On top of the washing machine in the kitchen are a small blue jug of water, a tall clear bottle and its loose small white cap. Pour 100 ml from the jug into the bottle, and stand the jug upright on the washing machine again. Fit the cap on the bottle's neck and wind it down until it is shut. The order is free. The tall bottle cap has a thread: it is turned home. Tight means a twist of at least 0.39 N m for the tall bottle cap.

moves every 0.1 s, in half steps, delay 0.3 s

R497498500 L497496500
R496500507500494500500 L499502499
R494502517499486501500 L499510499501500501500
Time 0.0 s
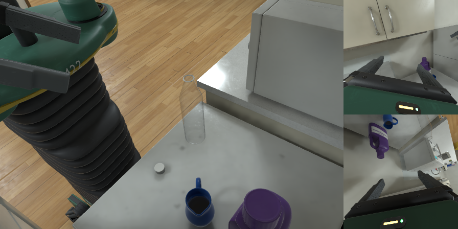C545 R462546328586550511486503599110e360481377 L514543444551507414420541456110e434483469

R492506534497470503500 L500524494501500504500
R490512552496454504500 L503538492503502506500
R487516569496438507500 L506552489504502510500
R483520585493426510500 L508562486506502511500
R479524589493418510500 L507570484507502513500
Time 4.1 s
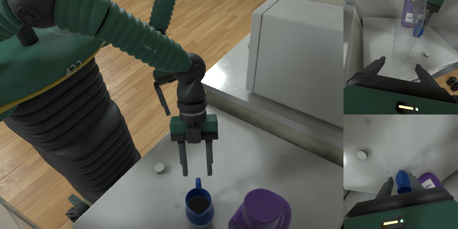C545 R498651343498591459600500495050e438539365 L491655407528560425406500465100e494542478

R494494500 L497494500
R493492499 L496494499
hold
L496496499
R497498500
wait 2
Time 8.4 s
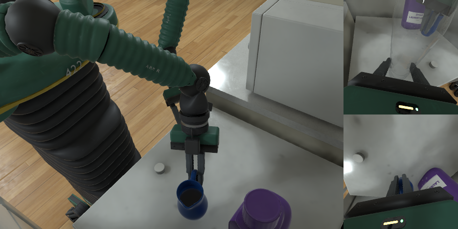C545 R496654338491592462597499475012e437546356 L499663389528561426407500464063e498549464

R479476493501550496500
R480476494503550497500
R479476493501550499500
R479476493501550499500
R479478493501550499500
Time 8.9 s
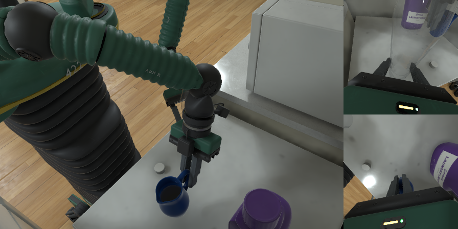C545 R491649336478593472575498434012e437547353 L499663389528561426407500464063e498549464

R480476494501550499500
R482476496501550499500
R486474497500550497500
R492474500500552497500
R499472507500550497500
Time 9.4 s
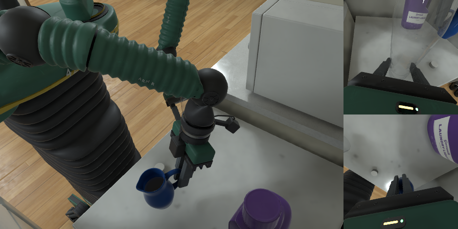C545 R487644335470595487537499407012e435547349 L499663389528561426407500464063e498549464

R506468511499550496500
R511466514497550497500e499506496
R517466517497550497500
R520468517497550497500
R521466518496550496500
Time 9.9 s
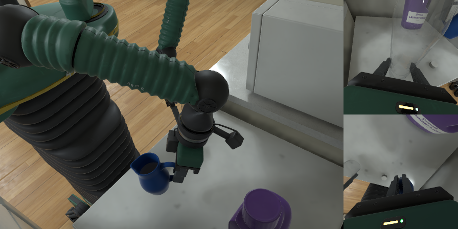C545 R486639336471596501490499401012e433544346 L499663389528561426407500464063e498549464

R520466520496550496500
R518466518497550494500
R520464517499550496500
R518466516497550497500
R521466516497550497500
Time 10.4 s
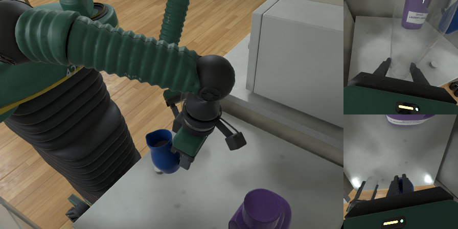C545 R493631340478597510446497416012e433542346 L499663389528561426407500464063e498549464

R520466517499550496500
R520464517497550494500
R520462517496548496500
R516460521493542496500
R509456528489532494500
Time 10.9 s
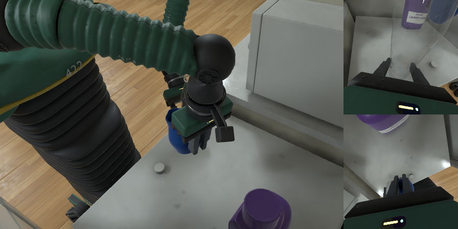C545 R500623344489598515413498450012e432537347 L499663389528561426407500464063e498549464

R500450534482520493500
R492444540476510493500
R489444542473504496500
R489452540473500496500
R490464533475498497500
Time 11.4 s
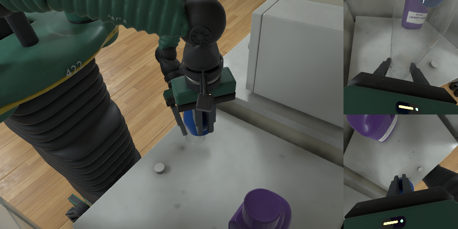C545 R504614350499600507402500482012e429524354 L499663389528561426407500464063e498549464

R492474525477500497500
R493480518483500497500e497492525
R493486513490500499500e500498508
R494490506496500499500e501500501
R494494503
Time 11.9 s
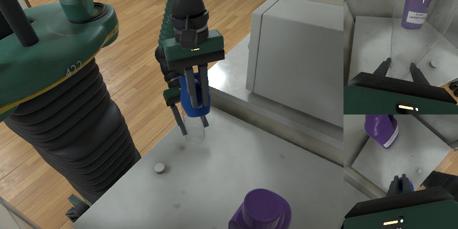C545 R503604360503598482401500484012e426513368 L499663389528561426407500464063e498549464

hold
hold
hold
hold
hold
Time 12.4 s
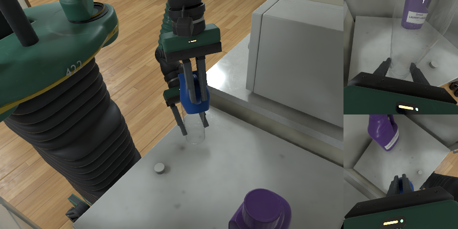C545 R503603362504597476401500484012e425512370 L499663389528561426407500464063e498549464

hold
hold
hold
hold
Re506508483
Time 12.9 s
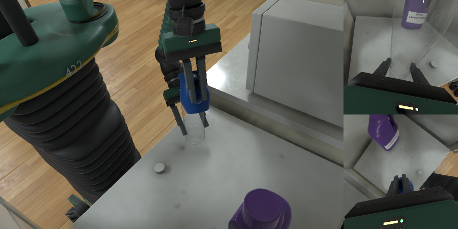C545 R503603362504597476401500484012e425512370 L499663389528561426407500464063e498549464

Re506514466
Re507520456
Re507524453
Re508526452
Re510530453
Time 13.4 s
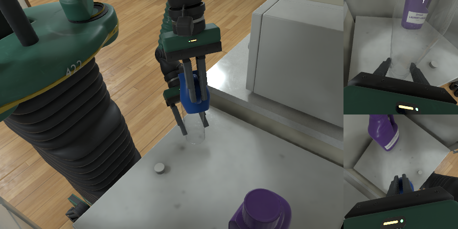C545 R503603362504597476401500484012e425513367 L499663389528561426407500464063e498549464

Re510534456
Re510540459
Re511544460
Re511546463
Re513550467
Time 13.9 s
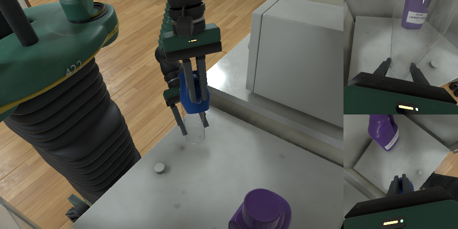C545 R503603362504597476401500484012e426519354 L499663389528561426407500464063e498549464

Re513556470
R496494501497500500500e513546484
R496488504490500499500e511520506
R496482507484500499500
R494480508484500499500
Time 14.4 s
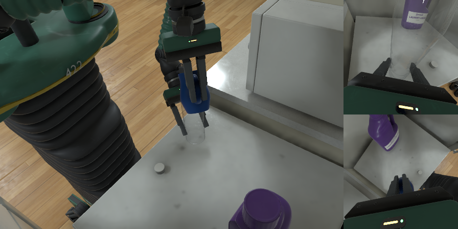C545 R503603362504597476401500484012e428531345 L499663389528561426407500464063e498549464

R494480508484500499500
R494480506484500499500
R497482503486500497500
R496486501490500499500
R496488501
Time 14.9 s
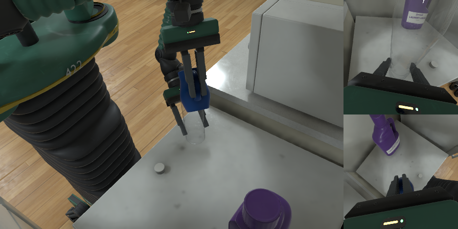C545 R503600363505593464401499484012e431532349 L499663389528561426407500464063e498549464

R497490500496500499500
R496490499496500499500
R494490500496498499500
R496490501496498499500
R496490501496500499500
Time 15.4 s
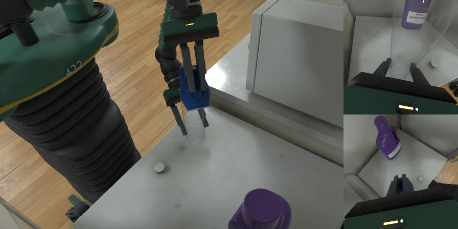C545 R503598363506589456401498484012e432530353 L499663389528561426407500464063e498549464

R494490503496500499500
R494490503496500499500
R496490501494500500500
R496490501494500500500
R496490501496500499500
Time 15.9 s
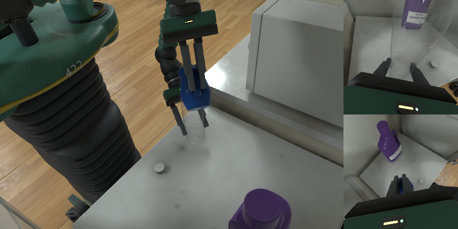C545 R503596363507587452401499484012e432529354 L499663389528561426407500464063e498549464

R494490503497500497500
R494490503496500499500
R496490501496500499500
R496490501496500499500
R496492501496500499500
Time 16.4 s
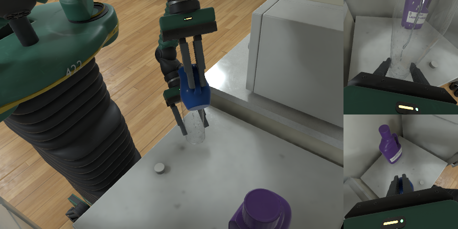C545 R503595364508585447401499484012e432529356 L499663389528561426407500464063e498549464

R494492503496500499500
R494490503496500499500
R494490503496500499500
R496490501497500500500
R496492501496500501500
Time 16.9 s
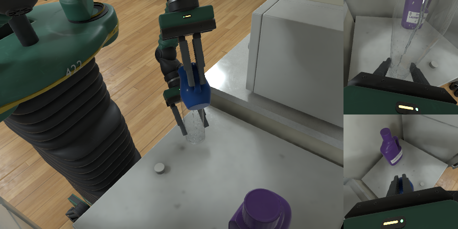C545 R503594364508582444401499484012e433528358 L499663389528561426407500464063e498549464

R496492501496500499500
R494492503496500499500
R494490503496500499500
R494490503496500499500
R494490503496500499500
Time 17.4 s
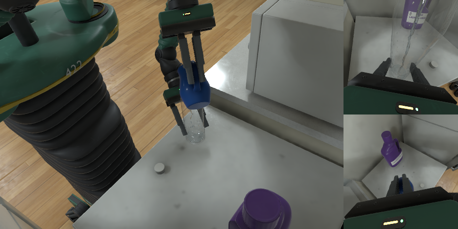C545 R503593365509580440401499484012e433528360 L499663389528561426407500464063e498549464

R494492503496500499500
R494492503496500499500
R494490503494500500500
R497490503494500500500
R497492503496500499500
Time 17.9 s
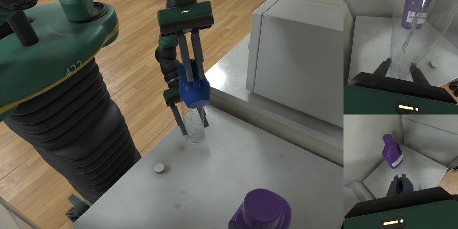C545 R502592365509577437401499484012e433528362 L499663389528561426407500464063e498549464

R494492503496500499500e506510506
R494490503496500499500
R494492503496500499500
R494490503496500499500
R494490503496500499500
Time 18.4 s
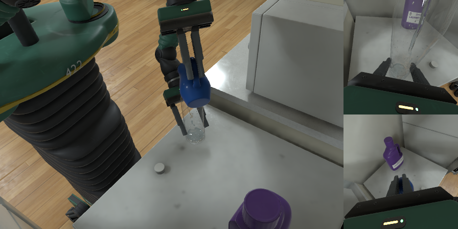C545 R502591366510574433401498484012e434529364 L499663389528561426407500464063e498549464

R494490503494500500500
R494492503493500499500
R496492504
R496490504496500499500
R496490501496500499500
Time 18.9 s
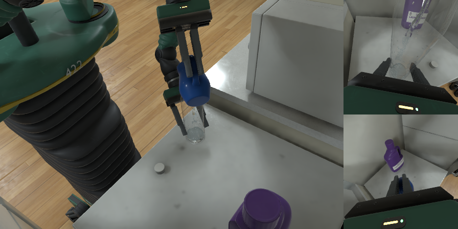C545 R502590367510571430401498484012e434529366 L499663389528561426407500464063e498549464

R496492501493500499500
R494490503493500499500
R494490506494500500500
R494490506496500499500e501498518
R494492503494500497500e499492521
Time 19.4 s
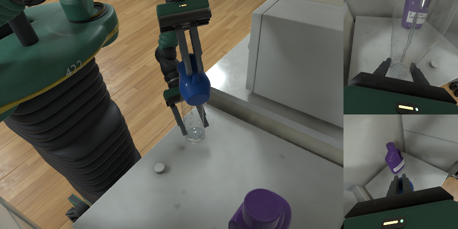C545 R502589368511567426401499484012e435529368 L499663389528561426407500464063e498549464

R494492503494500497500
R496492504
R494494503
R494496503e506510500
hold
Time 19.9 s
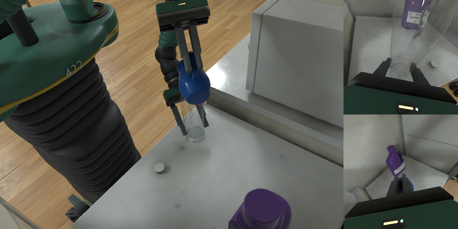C545 R502588369512563423401499484012e435528372 L499663389528561426407500464063e498549464

hold
hold
hold
R496500499504500501500
R497504494511500503500e496494493
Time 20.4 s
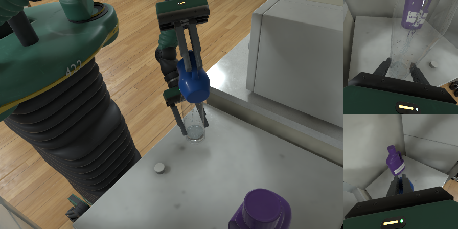C545 R502588369512562423401499484012e435529372 L499663389528561426407500464063e498549464

R497512489521500504500
R497518483530500504500e489484463
R499522482535500504500e489490452
R499524482540500506500
R497526483540500506500
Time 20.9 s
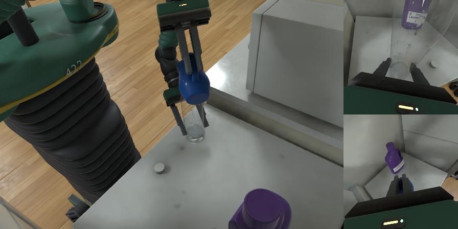C545 R502589369510567426401498484012e434528369 L499663389528561426407500464063e498549464

R497528483538500507500
R499528482538500507500
R500526477540500506500
R500524472541502504500
R500528469542502506500
